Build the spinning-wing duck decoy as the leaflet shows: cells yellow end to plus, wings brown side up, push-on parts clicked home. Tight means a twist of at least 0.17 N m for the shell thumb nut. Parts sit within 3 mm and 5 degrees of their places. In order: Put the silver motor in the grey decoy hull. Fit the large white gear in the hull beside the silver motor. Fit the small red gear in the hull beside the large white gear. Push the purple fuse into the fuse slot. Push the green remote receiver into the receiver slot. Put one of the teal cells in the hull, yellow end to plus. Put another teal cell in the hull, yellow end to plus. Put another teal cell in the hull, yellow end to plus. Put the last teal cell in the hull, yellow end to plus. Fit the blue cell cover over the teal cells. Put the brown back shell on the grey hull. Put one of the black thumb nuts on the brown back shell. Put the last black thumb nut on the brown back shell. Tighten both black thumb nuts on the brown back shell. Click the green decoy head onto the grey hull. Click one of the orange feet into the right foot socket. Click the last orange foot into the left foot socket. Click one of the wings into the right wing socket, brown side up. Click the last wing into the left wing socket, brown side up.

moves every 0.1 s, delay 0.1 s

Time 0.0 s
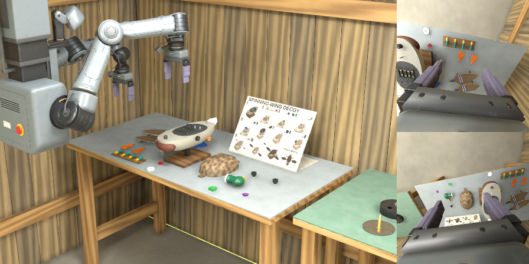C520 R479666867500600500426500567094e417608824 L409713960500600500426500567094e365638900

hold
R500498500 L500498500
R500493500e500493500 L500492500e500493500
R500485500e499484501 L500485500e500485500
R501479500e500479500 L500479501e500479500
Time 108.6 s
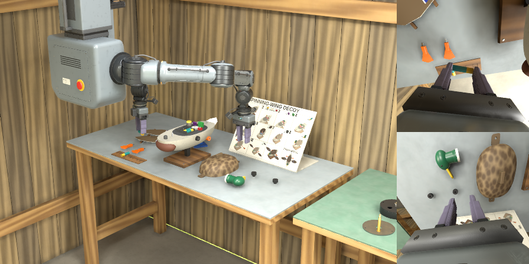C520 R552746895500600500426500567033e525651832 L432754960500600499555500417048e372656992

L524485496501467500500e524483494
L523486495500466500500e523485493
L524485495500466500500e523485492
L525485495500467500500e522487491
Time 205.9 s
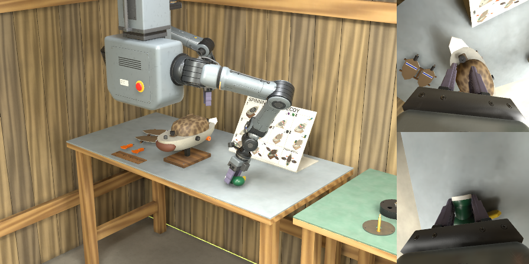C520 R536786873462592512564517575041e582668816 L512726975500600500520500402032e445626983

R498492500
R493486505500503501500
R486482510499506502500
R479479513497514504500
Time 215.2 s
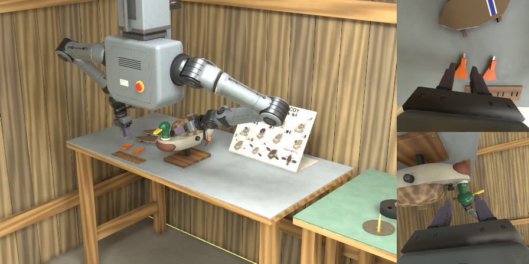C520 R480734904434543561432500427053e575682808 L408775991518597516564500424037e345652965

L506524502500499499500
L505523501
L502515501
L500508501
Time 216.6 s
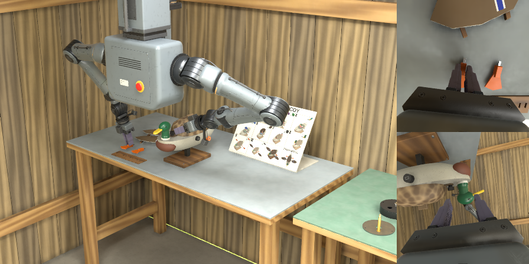C520 R480734904434543561432500427053e575682808 L410784992519597516565500424013e352656972

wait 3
L500496500
L501491500
L507485503499500501500
L515478507499499501500
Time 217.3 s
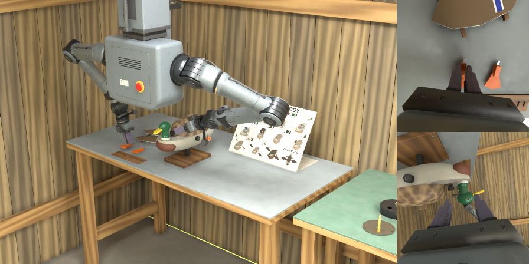C520 R480734904434543561432500427053e575682808 L410782992519597516565500424013e351655971

L524468509497496501500
L531461508495492502500
L536459506493489504500
L538460502491487505500
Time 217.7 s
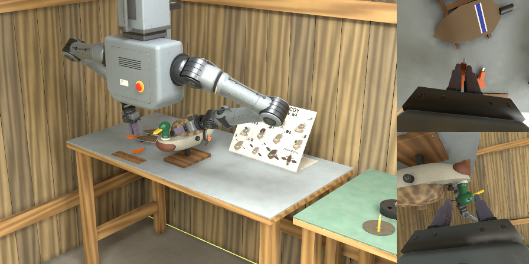C520 R480734904434543561432500427053e575682808 L420769995517598513570498428013e352653972

L539462499490486507500
L540464496489485508500
L542466493489483508500
L543468489490483509500
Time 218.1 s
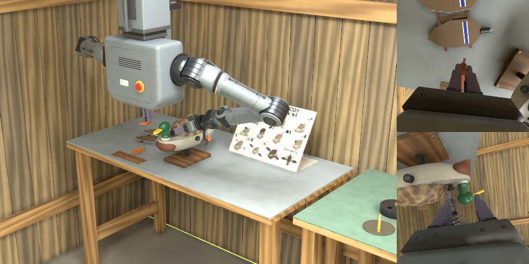C520 R480734904434543561432501427053e575682808 L437752995506600501584495445013e367652983

L545469486491483510500e560487522
L546471485492482510500e563476517
L546473484494481510500e565471510
L546475483496481510500e565467503
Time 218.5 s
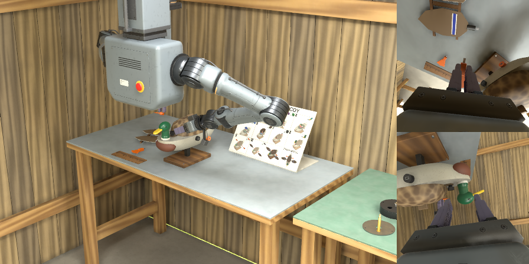C520 R480734904434543561432501427053e575682808 L459737989492599486596504474013e400642993

L546478480498481510500e562467497
L546479480500481509500e562469490
L547483478503481508500e559472485
L547485478505482508500e557476480
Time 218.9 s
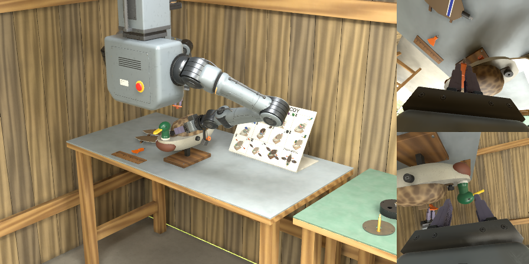C520 R480734904434543561432501427053e575682808 L477728981483597481599517499013e421631991

L547488476507482507500e555484477
L547491475510482505500e552489474
L547496473512483504500e551492470
L546500472512484503500e550500468
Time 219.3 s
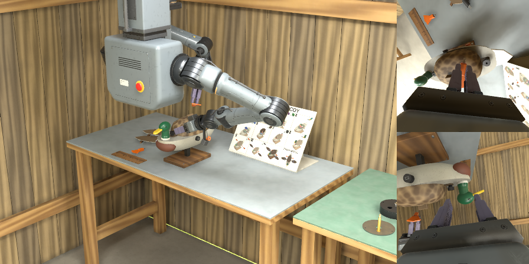C520 R480734904434543561432500427053e575682808 L501722970477597488591525532013e452622977

R500500500 L545506471513484501500e546503466
L542512471513485499500e543505463
L537522471513486498500e538514466
L530531471512487497500e533523470
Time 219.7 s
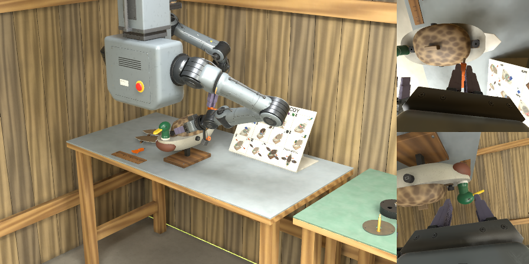C520 R480734904434543561432500427053e575682808 L520726957477597502580518557013e472626961

L518541475511488496500
L507549481510489496500
L495552488507492497500
L487550494505496497500
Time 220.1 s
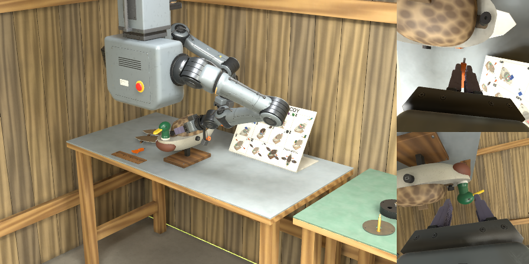C520 R480734904434543561432500427053e575682808 L526745946480597514569504572013e480640954

L486538498
L489524500
L495511500500500500500
L498503500
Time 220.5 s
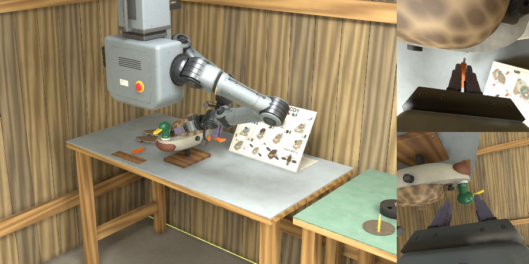C520 R480734904434543561432500427053e575682808 L522759945482597516567500574013e479647956

hold
hold
hold
L497501501500499501500
L495502503
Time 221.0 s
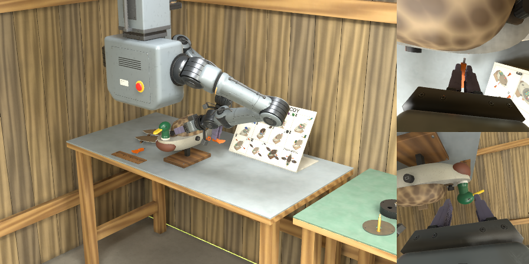C520 R480734904434543561432500427053e575682808 L521760945482597516567500574013e479648956

L496502503
L497501502
L497500503501500500500
L497500504
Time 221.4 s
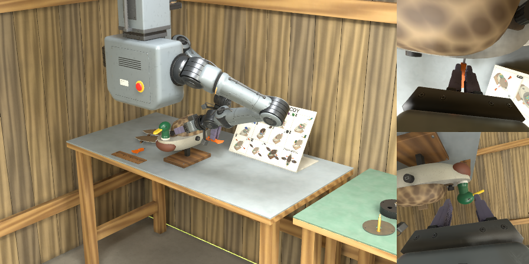C520 R480734904434543561432500427053e575682808 L519761947481597517567500574013e478648957

L497500503500500500500
L497500503
hold
hold
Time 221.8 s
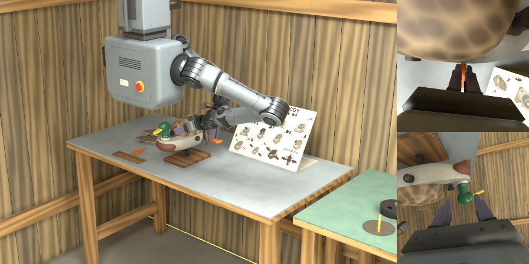C520 R480734904434543561432500427053e575682808 L518761948481597517567500575013e478648958

L500500500
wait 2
L498500502
L496500504
L495500504
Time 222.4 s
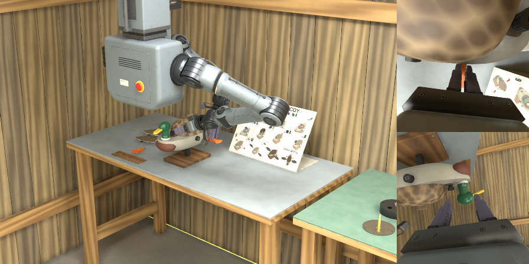C520 R480734904434543561432500427053e575682808 L517761949481597517567500574013e477648959

L495500504
L494500506
L492500508
L490500509
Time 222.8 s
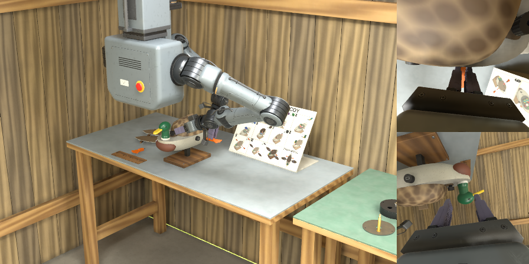C520 R480734904434543561432500427053e575682808 L517761949483597515567500574013e475647961

L489500511
L489500510
hold
hold
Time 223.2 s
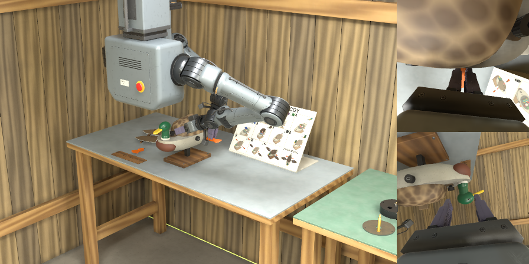C520 R480734904434543561432500427053e575682808 L517761949484598514567500574013e475647962

hold
L491500508
L493500506
L496500504
L498500502
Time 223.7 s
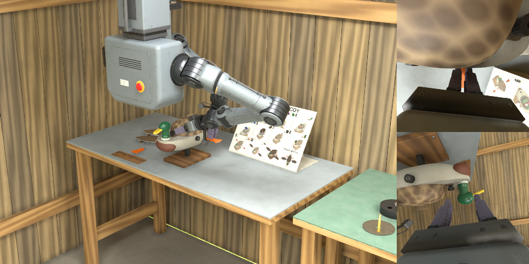C520 R480734904434543561432500427053e575682808 L517761949484598515567500574013e475647962

L500500500
L502500498
L503500498
hold
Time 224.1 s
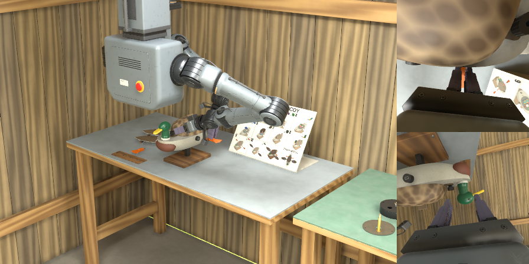C520 R480734904434543561432500426053e575682808 L517761949481597517567500574013e477648959

hold
L503500498500500499510
L503500498500500499507
hold
hold
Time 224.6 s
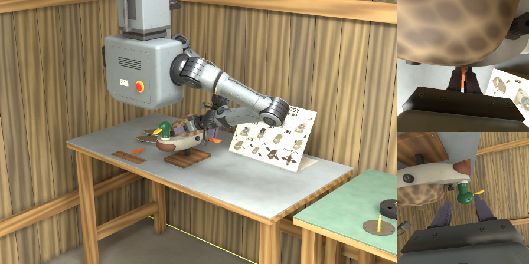C520 R480734904434543561432500427053e575682808 L517761949480597517567500574016e477648959

hold
hold
L500496499
L501487499
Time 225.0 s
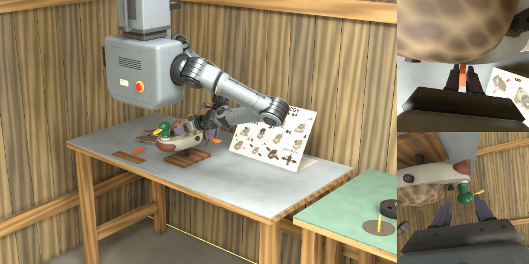C520 R480734904434543561432500427053e575682808 L518761948481597517567500574020e477648959

L502480499
L503478498
L503477500
L504474503
